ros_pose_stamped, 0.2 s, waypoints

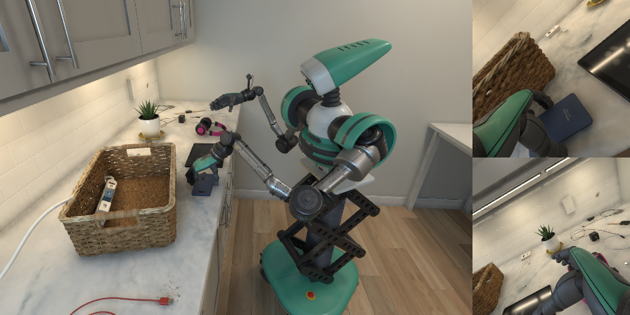R 377 -436 1092, 72 55 -42, 62 -78 4, 96, tips 15 -12 123, 21 106 124, 4 106 125, -13 107 122, -28 104 102. L 556 -35 928, 1 0 -100, -93 38 -1, 78, tips 15 1 124, 24 -92 126, 6 -92 125, -10 -40 66, -21 -39 60. Base. Camera 710 824 1494, -28 -84 -47, -95 31 1
right_pose: {position: {x: 0.3766, y: -0.4361, z: 1.0917}, orientation: {x: -0.790, y: -0.290, z: -0.515, w: 0.161}}
right_gripper: {position: 0.0960}
right_thumb: {thumb_x: 0.0149, thumb_y: -0.0120, thumb_z: 0.1231}
right_index: {index_x: 0.0211, index_y: 0.1056, index_z: 0.1242}
right_middle: {middle_x: 0.0039, middle_y: 0.1063, middle_z: 0.1253}
right_ring: {ring_x: -0.0126, ring_y: 0.1067, ring_z: 0.1216}
right_little: {little_x: -0.0282, little_y: 0.1043, little_z: 0.1022}
left_pose: {position: {x: 0.5561, y: -0.0351, z: 0.9277}, orientation: {x: -0.559, y: 0.829, z: -0.004, w: 0.004}}
left_gripper: {position: 0.0783}
left_thumb: {thumb_x: 0.0147, thumb_y: 0.0012, thumb_z: 0.1242}
left_index: {index_x: 0.0237, index_y: -0.0918, index_z: 0.1256}
left_middle: {middle_x: 0.0061, middle_y: -0.0924, middle_z: 0.1248}
left_ring: {ring_x: -0.0100, ring_y: -0.0400, ring_z: 0.0661}
left_little: {little_x: -0.0214, little_y: -0.0391, little_z: 0.0598}
base: {forward: 0.0000, left: 0.0000, turn_left: 0.000}

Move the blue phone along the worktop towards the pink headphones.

right_pose: {position: {x: 0.3768, y: -0.4360, z: 1.0918}, orientation: {x: -0.790, y: -0.290, z: -0.515, w: 0.161}}
left_pose: {position: {x: 0.5562, y: -0.0350, z: 0.9262}, orientation: {x: -0.559, y: 0.829, z: -0.004, w: 0.004}}
left_gripper: {position: 0.0688}
left_thumb: {thumb_x: 0.0147, thumb_y: -0.0048, thumb_z: 0.1242}
left_index: {index_x: 0.0237, index_y: -0.0878, index_z: 0.1256}
left_middle: {middle_x: 0.0061, middle_y: -0.0882, middle_z: 0.1248}
left_little: {little_x: -0.0212, little_y: -0.0391, little_z: 0.0600}
